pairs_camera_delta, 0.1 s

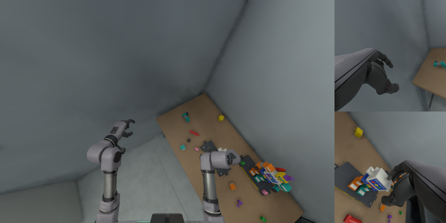R 368 298 695, 17 66 73, 87 -45 20, 51, tips 15 13 124, 23 75 124, 5 81 125, -11 40 66, -27 38 59. L -214 96 670, 29 10 95, -7 99 -8, 31, tips 15 -14 125, 23 -78 126, 5 -44 74, -11 -40 66, -27 -38 60. Base. Head 0 66. Camera 980, 0 -41 -91

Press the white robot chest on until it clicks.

R: position x=-5 y=+9 z=+6 rotation rx=-1.0 ry=-0.9 rz=+0.4 grip=+6 thumb thumb_x=+0 thumb_y=+0 thumb_z=+0 index index_x=+1 index_y=+12 index_z=+3 middle middle_x=+0 middle_y=+0 middle_z=+0 ring ring_x=+0 ring_y=-1 ring_z=-1 little little_x=+0 little_y=+0 little_z=+0 | L: position x=-2 y=+1 z=-1 rotation rx=-0.1 ry=-0.1 rz=+0.0 grip=+1 thumb thumb_x=+0 thumb_y=+1 thumb_z=+0 index index_x=+0 index_y=+0 index_z=+0 middle middle_x=+0 middle_y=+0 middle_z=+0 ring ring_x=+0 ring_y=+0 ring_z=+0 little little_x=+0 little_y=+0 little_z=+0 | base forward=+0 left=+0 turn_left=+0.0
